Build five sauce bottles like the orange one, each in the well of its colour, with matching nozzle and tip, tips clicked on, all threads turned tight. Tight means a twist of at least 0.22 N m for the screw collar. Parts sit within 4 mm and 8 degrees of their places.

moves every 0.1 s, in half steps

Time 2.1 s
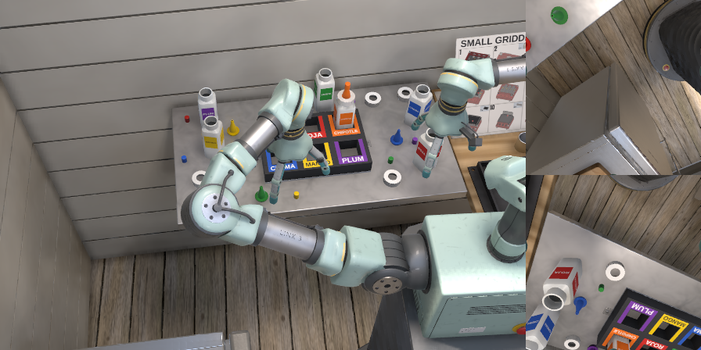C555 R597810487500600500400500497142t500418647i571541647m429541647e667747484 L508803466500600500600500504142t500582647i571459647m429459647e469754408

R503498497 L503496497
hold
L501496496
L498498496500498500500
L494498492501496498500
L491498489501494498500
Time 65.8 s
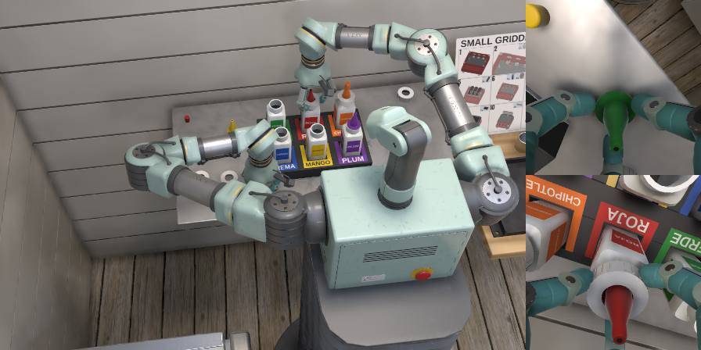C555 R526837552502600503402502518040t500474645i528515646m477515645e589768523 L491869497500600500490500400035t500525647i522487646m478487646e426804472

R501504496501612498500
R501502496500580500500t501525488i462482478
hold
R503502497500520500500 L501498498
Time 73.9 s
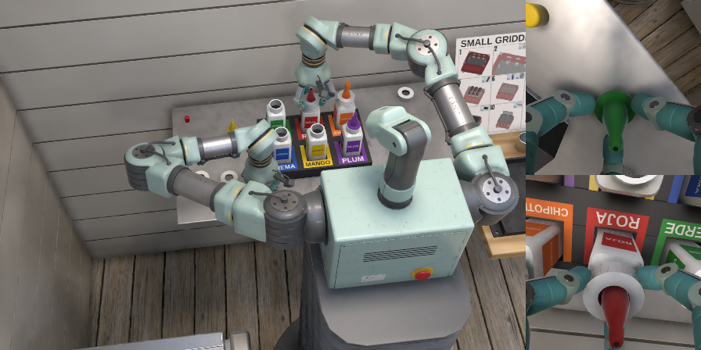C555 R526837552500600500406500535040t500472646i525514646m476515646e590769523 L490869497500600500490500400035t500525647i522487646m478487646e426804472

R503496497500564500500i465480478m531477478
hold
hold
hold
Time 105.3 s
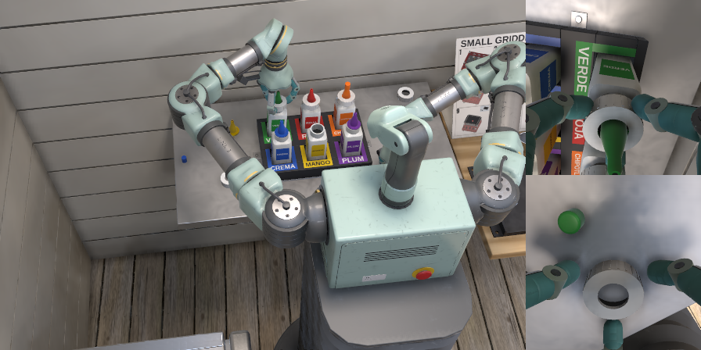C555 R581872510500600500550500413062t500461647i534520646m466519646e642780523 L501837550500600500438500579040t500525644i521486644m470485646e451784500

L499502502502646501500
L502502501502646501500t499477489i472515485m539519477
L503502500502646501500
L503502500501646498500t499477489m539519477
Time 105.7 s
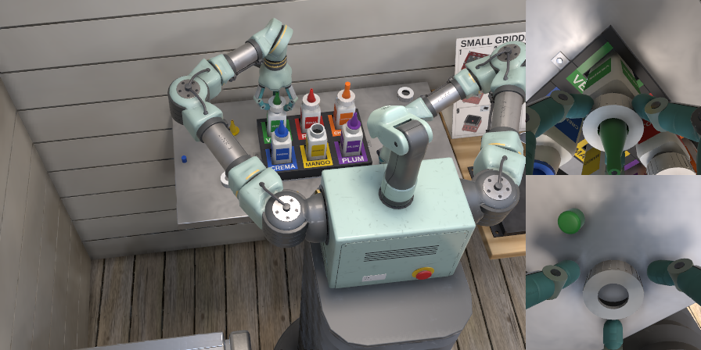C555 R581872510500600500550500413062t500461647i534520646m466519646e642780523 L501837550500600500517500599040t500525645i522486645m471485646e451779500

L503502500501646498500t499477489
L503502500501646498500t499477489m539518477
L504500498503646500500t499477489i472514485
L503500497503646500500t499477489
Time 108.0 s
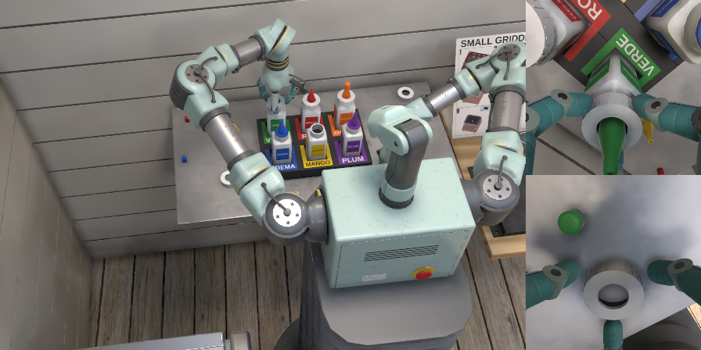C555 R581872510500600500550500413062t500461647i534520646m466519646e642780523 L502837550500600499485499401040t500525645i523486645m472484646e455767499

Lt498479490
Lt498479490
Lt498479490
Lt498480491i471510486
Lt498480491
Lt499487495i482507493m526512489
L500500497t500498499i497502499m505502499
L498502499500486500500t500501500i501500500m499500500
L500502500500452500500t500502500i502499500m498499500
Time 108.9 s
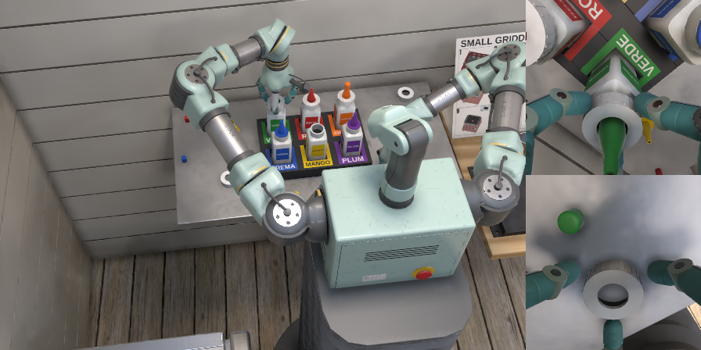C555 R581871510500600500550500413062t500461647i534520646m466519646e642780523 L502837550500600499489499401044t500527645i525486646m470483646e454767499

L500500500500416500500t500503500i502498500m498499500
L500498500500384500500t500503500i502498500m498499500
L498494499500364500500m498499500
R500498497 L498492499501356498500m500500499
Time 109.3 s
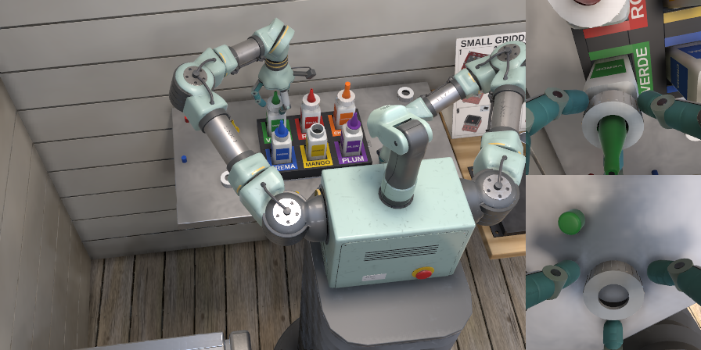C555 R581872510500600500550500413062t500461647i534520646m466519646e642780523 L502838550500600499553499415050t500531645i527484646m468482646e454769499

L498492496502352501500m502501500
L498494496502352501500m502501500
L500496497500350500500
L500498497500350500500
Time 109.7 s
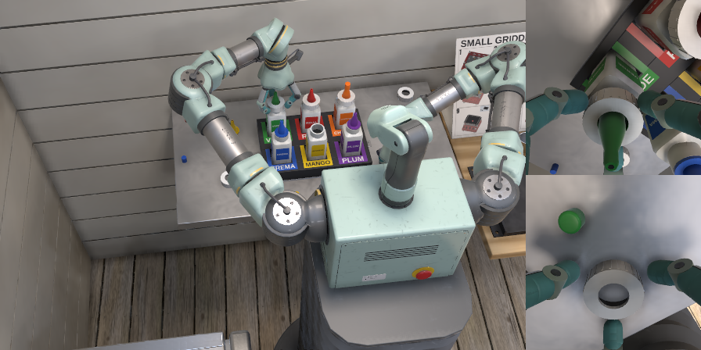C555 R581872510500600500550500413062t500461647i534520646m466519646e642780523 L502837550500600500599500486049t500531645i527484646m470483646e453771499

L501496498500350500500
L500498497500352500500
L501498498500352500500t500501500i501499500
L500498497500352500500
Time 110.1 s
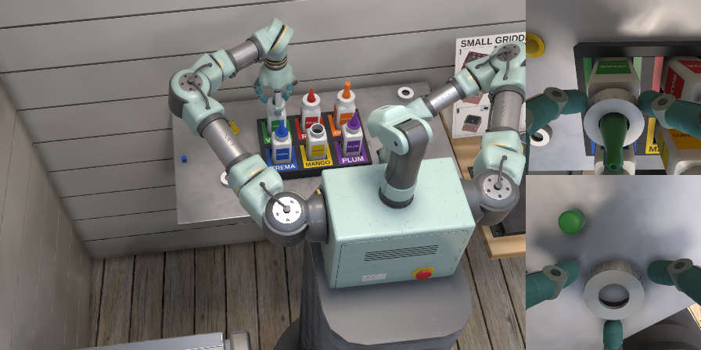C555 R581872510500600500550500413062t500461647i534520646m466519646e642780523 L502837550500600500574500567049t500531645i527484646m470483646e452774499

L503496497500350500500
L501498496500350500500t500502500i502499500e502528507
L503498497500350500500t500503501i502499500m499500500
L500498497499352502500t500503501i502499500
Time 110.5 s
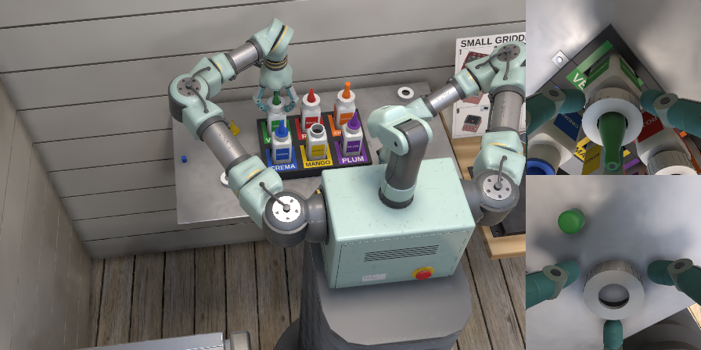C555 R581872510500600500550500413062t500461647i534520646m466519646e642780523 L502837550500600500496500600052t500534646i529482646m470483646e452778500

L501496498499352502500
L501496498500352500500
L503498497500360500500t500501500i501500500
L500498497500382500500
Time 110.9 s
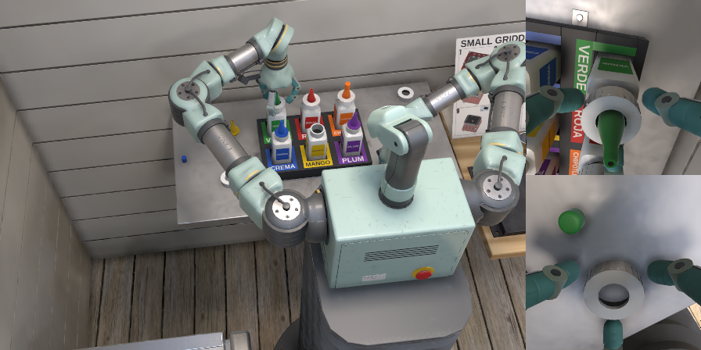C555 R581872510500600500550500413062t500461647i534520646m466519646e642780523 L502837550500600500423500564054t500535646i530482646m469483646e452782500

L500498497500414500500
L500498497500450500500m500499500
hold
hold
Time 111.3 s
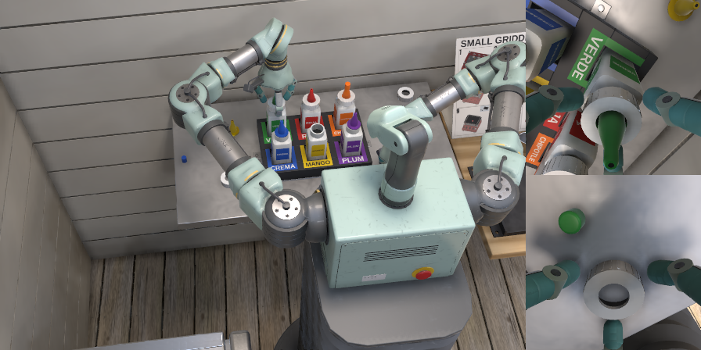C555 R581872510500600500550500413062t500461647i534520646m466519646e642780523 L502837550500600500407500538055t500536646i531482646m469482646e451784501

L501496498
hold
Lt500498500i499501500m501501500
Lt500496500i497502500m504502500
hold
L503498497500502500500t500496500i497502500m504502500
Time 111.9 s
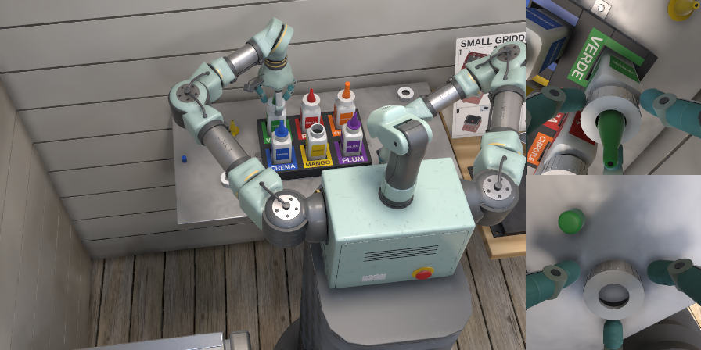C555 R581872510500600500550500413062t500461647i534520646m466519646e642780523 L502837550500600500407500538049t500532646i529483646m472483646e452784501

L503498497500504500500t500496500i497502500m503502500
L500498497500530500500t500496500i497502500m503502500
L500498497500564500500t500501500i501499500m501501500
L500498497500602500500t500492497i490506496m511506496
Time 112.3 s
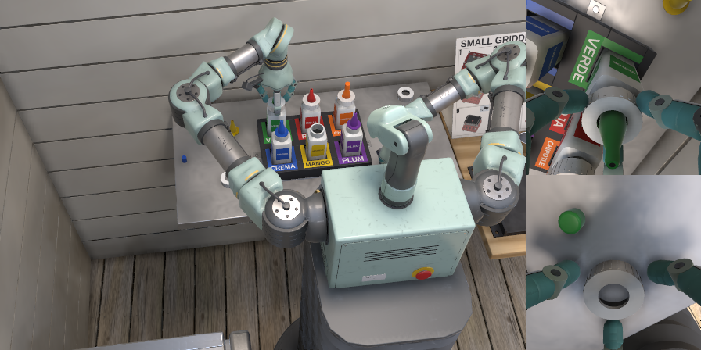C555 R581872510500600500550500413062t500461647i534520646m466519646e642780523 L502837550500600500414500552045t500530646i527484646m474485647e452783501

L501498498500628500500t500481492i476514488m524513488e504486501
L501498498500642500500t500472487i465521479m534518479
L501496498503648500500
L503496497501650498500i467521480
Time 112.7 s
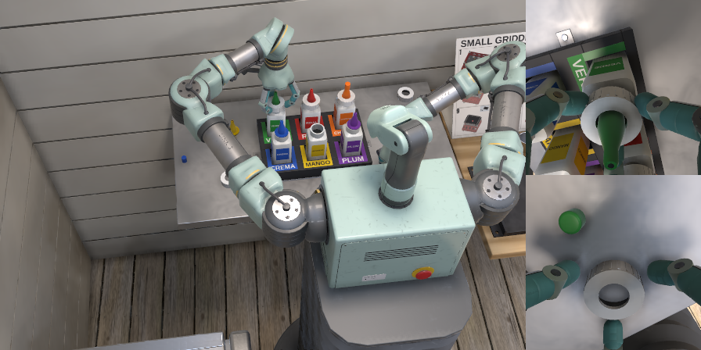C555 R581872510500600500550500413062t500461647i534520646m466519646e642780523 L502837550500600500476500597040t500527645i526484645m476486645e452779500

L501496496501650498500
L501496498500650500500
L501498498502650501500
L501498498502650501500
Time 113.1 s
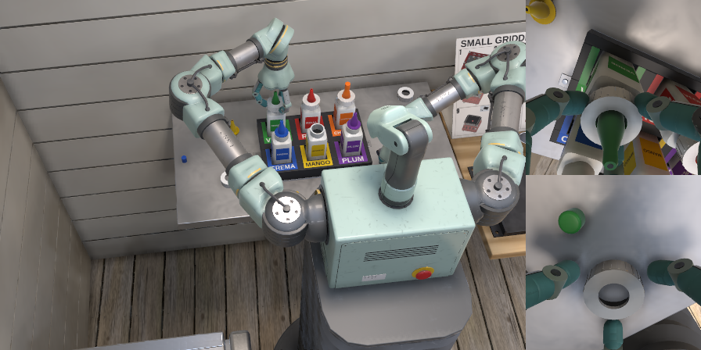C555 R581872510500600500550500413062t500461647i534520646m466519646e642780523 L502837550500600500559500581040t500527645i526485645m476486645e452775500

L500498497500650500500
L500498497500650500500
L500498497501650498500
L500498497501648498500
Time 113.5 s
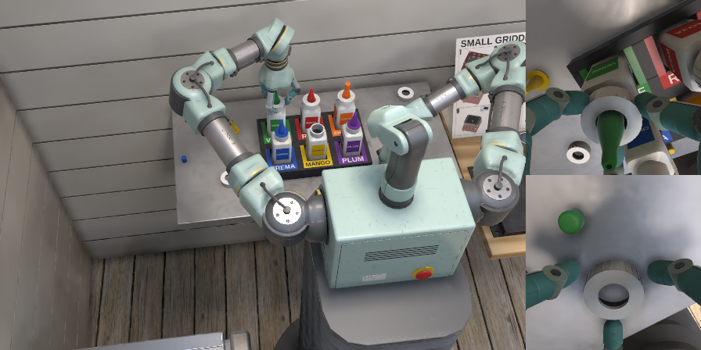C555 R581872510500600500550500413062t500461647i534520646m466519646e642780523 L502837550500600500600500506040t500527645i526485645m476487645e453772499

L500498497501648498500m533516480
L501496498500650500500
L501496498502650501500
L501498498502650501500
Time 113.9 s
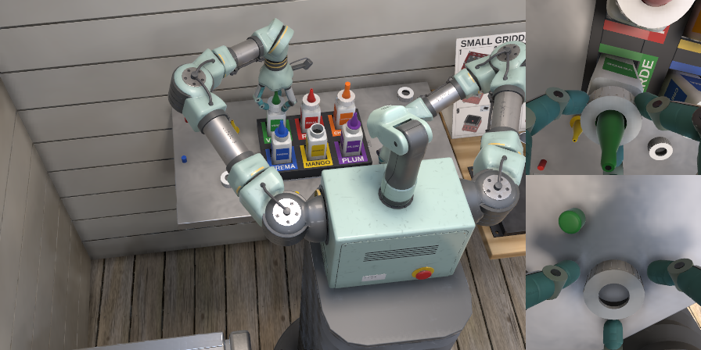C555 R581872510500600500550500413062t500461647i534520646m466519646e642780523 L502837550500600500569500427040t500527645i526485646m476486645e454769499

L501498498501648498500
L501498498501630498500
L501498498500606500500
L501496498502568501500
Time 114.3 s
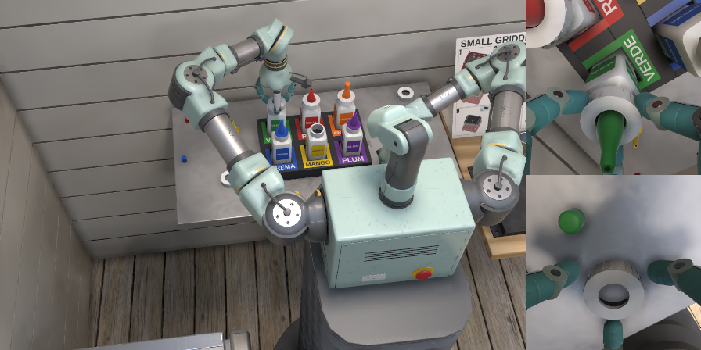C555 R581872510500600500550500413062t500461647i534520646m466519646e642780523 L502838550500600500498500400040t500527645i526485646m476486645e454767499

L501496498500536500500
hold
hold
hold
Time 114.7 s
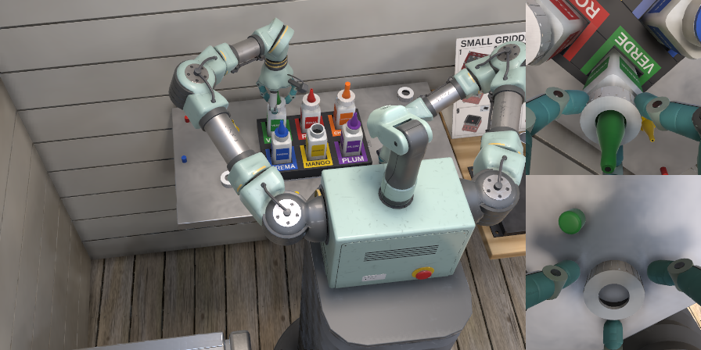C555 R581872510500600500550500413062t500461647i534520646m466519646e642780523 L502837550500600499482499402040t500527645i526485646m476486645e454766499

hold
Lt500484494i478514490m521510491
L503498497503492500500t500497499i496503499m504502499
L503498497503464500500t500501500i501500500m499500500
L501498496500430500500t500502500i502499500m498499500
L500498497500398500500t500503500i502498500m497499500
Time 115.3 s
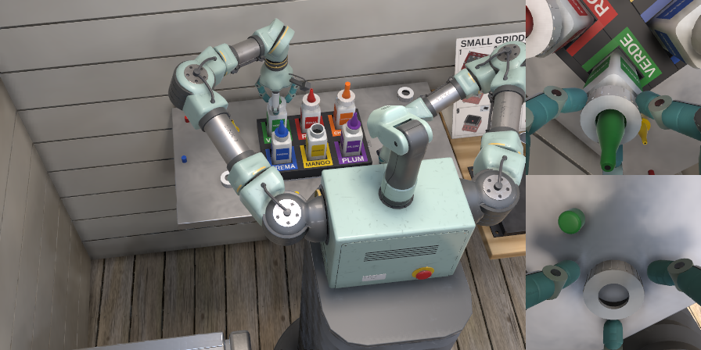C555 R581872510500600500550500413062t500461647i534520646m466519646e642780523 L502837550500600500500500400045t500529646i529484646m475485646e454767499

L500498497500376500500t500503500i502498500m497499500
L501496498500364500500
L501498496500360500500t500502500i500500499m498499500
L501498498500358500500
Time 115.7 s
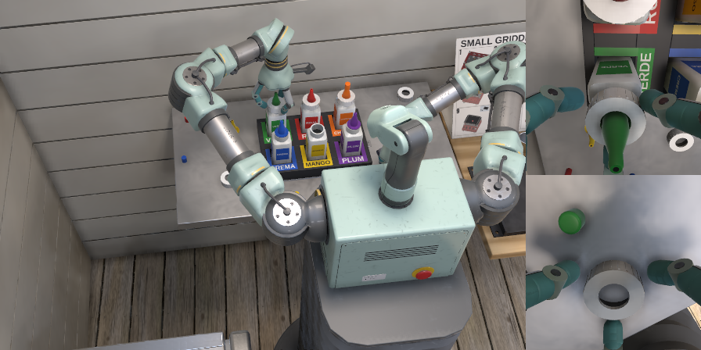C555 R581872510500600500550500413062t500461647i534520646m466519646e642780523 L502837550500600500568500427051t500533646i530482646m472483646e454768499

L500498497500358500500
L500496497500358500500e499526507
L501496496500358500500
L500498497500358500500
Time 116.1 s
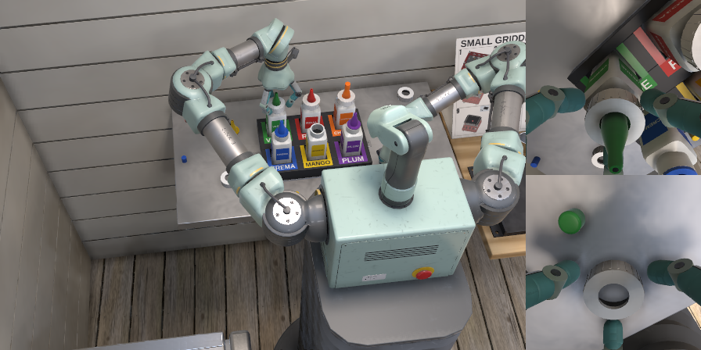C555 R581872510500600500550500413062t500461647i534520646m466519646e642780523 L502837550500600500600500501051t500533646i530483646m471483646e453772499

L500498497500358500500i500500501
L501498498500358500500
L503498497500358500500
L501498498499358502500
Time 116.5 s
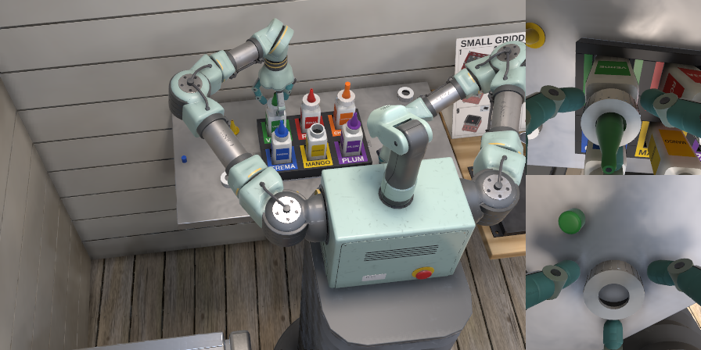C555 R581872510500600500550500413062t500461647i534520646m466519646e642780523 L502837550500600500566500575051t500533646i530483646m471483646e452775500

L500496497499358502500t500501500i501500500m499499500
L500498497500358500500t500502500
L501498496500362500500t500502501
L503498497500380500500i501499500m499500501
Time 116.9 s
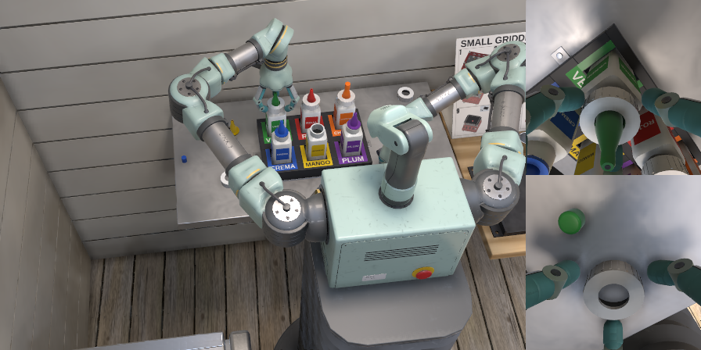C555 R581872510500600500550500413062t500461647i534520646m466519646e642780523 L502837550500600500490500599054t500535646i531483646m470482646e451779500

L501498498500406500500
L501496498500442500500
hold
hold
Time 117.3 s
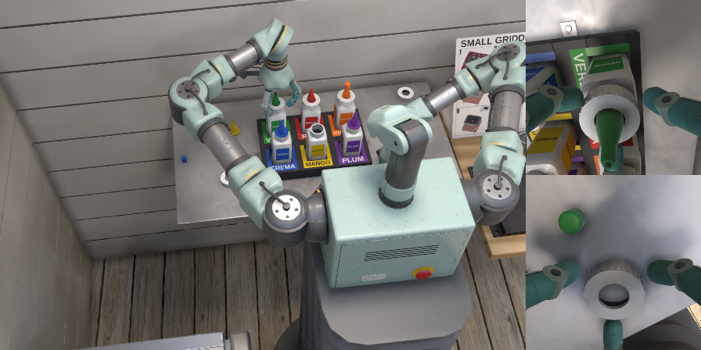C555 R581872510500600500550500413062t500461647i534520646m466519646e642780523 L502837550500600500449500586055t500535647i531482647m469482647e451781500

hold
hold
Lt500496500i497502500m504502500
L500498497500502500500t500495500i496502500m505503500
Lt500495500i496502500m505503500
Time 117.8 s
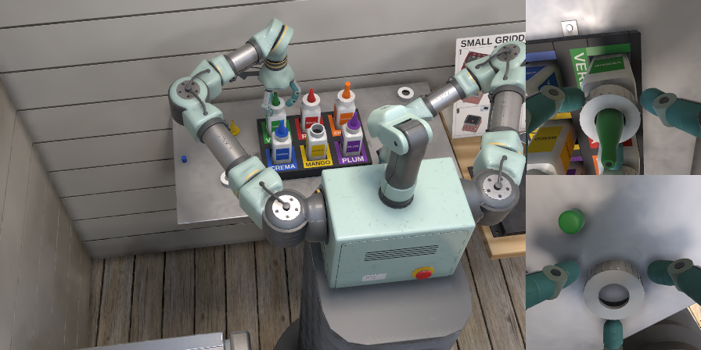C555 R581872510500600500550500413062t500461647i534520646m466519646e642780523 L502837550500600500449500586050t500532647i529483647m472484647e451781500

L501498498500508500500t500495500i496502500m505503500
L503498497500538500500t500495500i496503500m505503500
L503498497502574501500t500495498i494504498m507504497
L501498496502610501500t500485494i480512491m520512490
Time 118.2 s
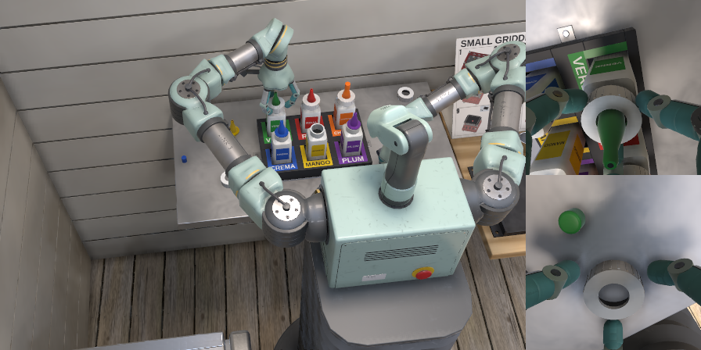C555 R581872510500600500550500413062t500461647i534520646m466519646e642780523 L502837550500600500466501594044t500529647i527484647m475486647e452780500

L501498498502632501500t500475488i468519482m532518480
L501496498500644500500t500472486i465521478m535519477
L501496498500648500500i466521479
L500496497500650500500i467521479
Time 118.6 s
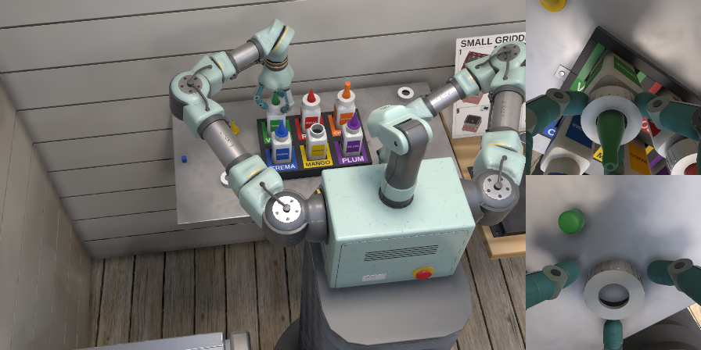C555 R581872510500600500550500413062t500461647i534520646m466519646e642780523 L502838550500600500544500590040t500527646i525484646m476487646e452776500

L500498497500652500500m534518478
L500498497500652500500
L501498498501648498500
L501498498501628498500
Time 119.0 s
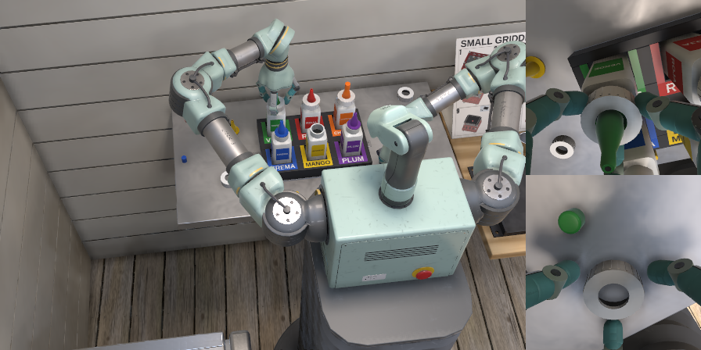C555 R581872510500600500550500413062t500461647i534520646m466519646e642780523 L502838550500600500597500523040t500527646i525484646m476487646e453772500

L501498498500604500500
L500496497500588500500
L501496498500580500500
L500496497501578498500
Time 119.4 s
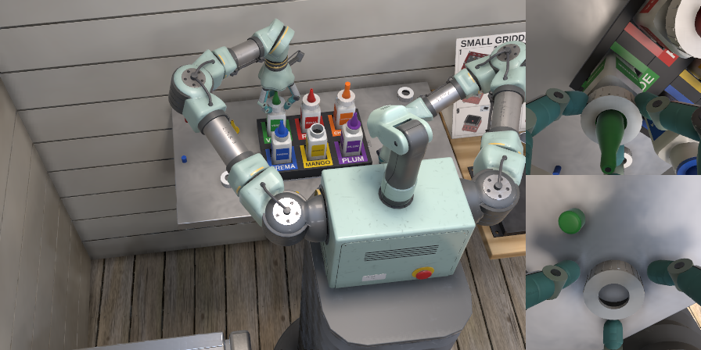C555 R581872510500600500550500413062t500461647i534520646m466519646e642780523 L502838550500600499594500467040t500527646i525484646m476487646e453770499

L501498498503578500500
L501498498503578500500
L501498498502578501500i468523479m535517479
L501496498500578500500
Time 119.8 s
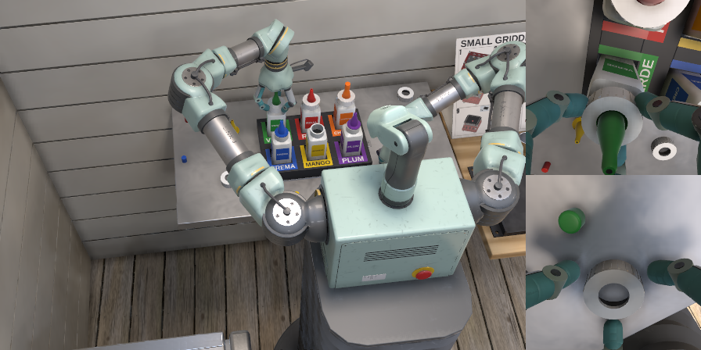C555 R581872509500600500550500413062t500461647i534520646m466519646e642780523 L502838550500600500570500429040t500527646i523483646m474489646e453769499

L501496498500576500500i471525479m537514478
L501498498500500500500
Li475528480m541509478
hold
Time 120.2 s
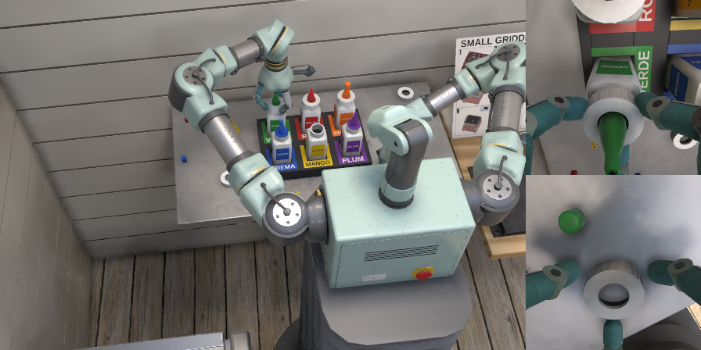C555 R581872510500600500550500413062t500461647i534520646m466519646e642780523 L502838550500600500559500419040t500528646i523482646m474490646e454768499

hold
Li471527479
Rt500501500 Lt500474487i471525479m536513478
Rt500505500i497498500m504498500 Lt500487495i485512493m518507493
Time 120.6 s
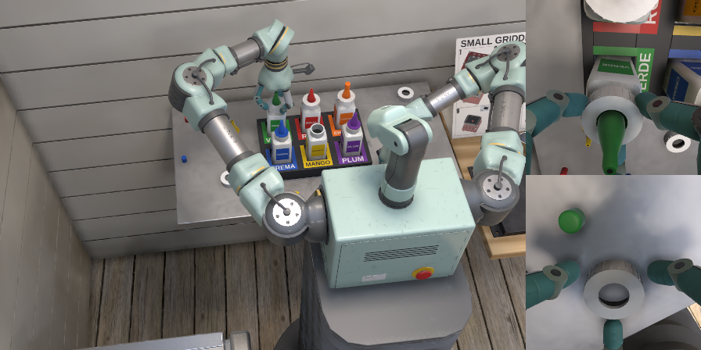C555 R581872510500600500550500413062t500462647i534520646m466519646e642780523 L502838550500600500563500422040t500528646i524483646m475488646e454768499

Lt500501500i499500500m500500501
R501498498500498500500t500505500i497498500m504498500 L501498498500500500500t500502500i501499500m499499500
Rt500505500i497498500m504498500 Lt500502500i502499500m498498500
R501498498500498500500t500505500i497498500m504498500 L501488496t500503500i503499500m498498500
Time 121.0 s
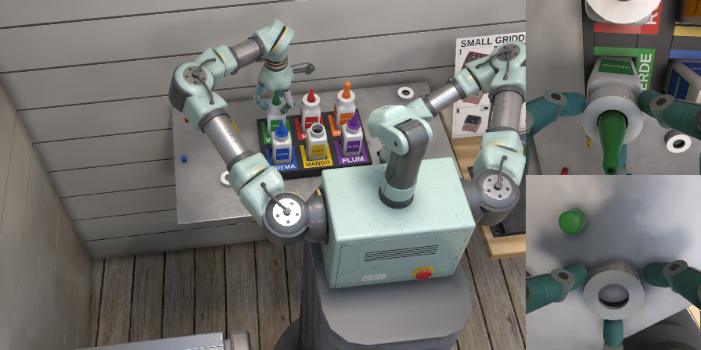C555 R581872510500600500551500414050t500468646i530517646m471517646e642780523 L502838550500600499563500422046t500531646i526481646m472487647e454768499

R500498497500498500500t500505500i497498500m504498500 L501470496500502500500t500506500i506498500m494495500
R500488497t500505500i497498500m504498500 L500444497i505499500m495495500
R500472497t500505500i497498500m504498500 L494424498500498500500i504500500m497496500
R500444497500492500500t500503499i496498499m504498499 L482420500501496498500i502501500
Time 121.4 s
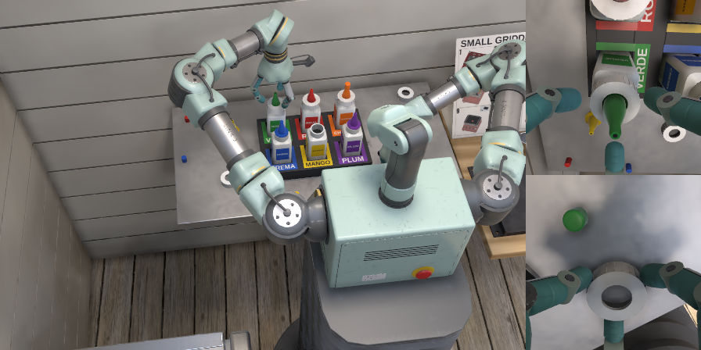C555 R581869510500600500552500414045t500472647i528516646m474516647e642779523 L501829550500600500562500422057t500536646i531480646m468483647e454764498

R498414499500478500500t500509496i488493496m512493495 L465432504500492500500m500499500
R494390500500462500500t500515494i481489492m519488491 L438460508500490500500
R488376505500452500500t500516493i480488491m520488490 L412488514500486500500
R481372510500444500500t500515494m519488491 L396514517500484500500
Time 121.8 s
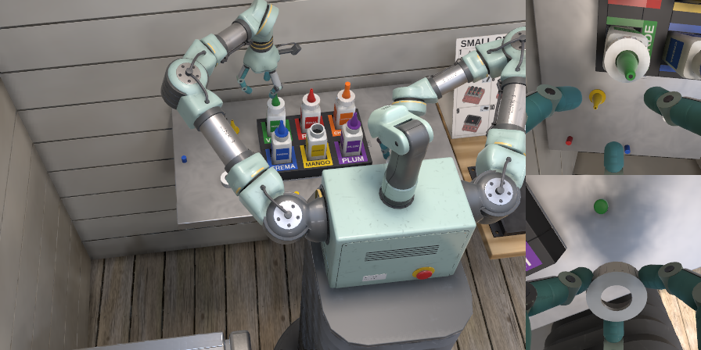C555 R580851510500600500569500428042t500473646i527516646m475515646e643766519 L490823552500600500567500426057t500536646i532481646m468482647e451760494

R473372516500440500500 L394534517502484501500
R461378524500438500500e478414471 L406558515502484501500
R449386535500436500500m519489492 L422582512502482501500
R436400545500436500500 L443602509502482501500
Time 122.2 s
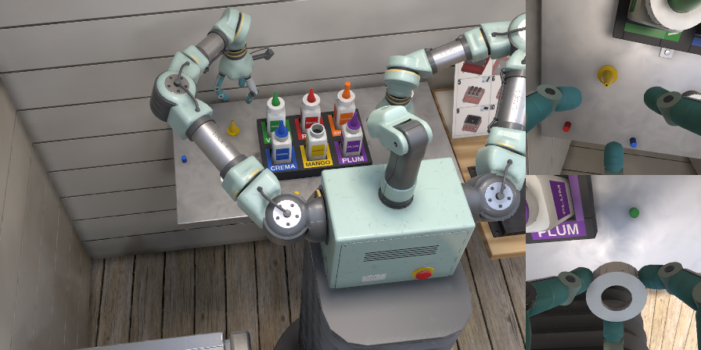C555 R573831515500600500590500457042t500473646i527516646m475514646e640750514 L475834555500600500574500433057t500536646i532481646m468482647e445766491

R422412555500438500500 L459616505500482500500
R418428556500442500500 L476612501500484500500
R419442555500450500500 L487596500500488500500
R431464547500460500500 L496570499502492501500
